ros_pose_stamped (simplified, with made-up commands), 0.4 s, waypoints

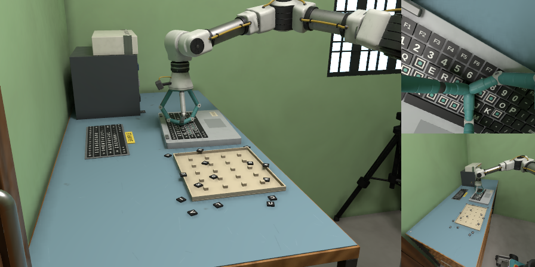R 617 -481 0, 0 0 -100, -4 -100 0, 0, tips 0 -3 164, 5 4 165, -5 4 165. Base. Camera 796 733 415, -19 -93 -33, -98 20 0
pose: {position: {x: 0.6166, y: -0.4805, z: 0.0001}, orientation: {x: 1.000, y: -0.020, z: 0.000, w: 0.000}}
gripper: {position: 0.0000}
thumb: {thumb_x: 0.0000, thumb_y: -0.0033, thumb_z: 0.1644}
index: {index_x: 0.0050, index_y: 0.0037, index_z: 0.1653}
middle: {middle_x: -0.0047, middle_y: 0.0042, middle_z: 0.1648}
base: {forward: 0.0000, left: 0.0000, turn_left: 0.000}

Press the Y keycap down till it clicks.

pose: {position: {x: 0.6140, y: -0.4823, z: -0.0076}, orientation: {x: 1.000, y: -0.028, z: -0.005, w: -0.001}}
thumb: {thumb_x: 0.0000, thumb_y: -0.0010, thumb_z: 0.1651}
index: {index_x: -0.0005, index_y: -0.0002, index_z: 0.1644}
middle: {middle_x: 0.0002, middle_y: 0.0005, middle_z: 0.1643}
base: {forward: 0.0000, left: 0.0001, turn_left: 0.000}
